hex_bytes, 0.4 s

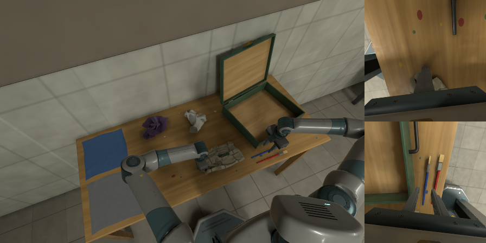R 479 1088 498, 0 100 0, 36 0 -93, 39. L 55 1155 405, 0 100 0, -36 0 93, 0. Base. Camera 1168, -3 84 54, 100 4 0

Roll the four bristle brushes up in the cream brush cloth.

3E06FD7478067F87FD9BC800800800800800800FFF800800800
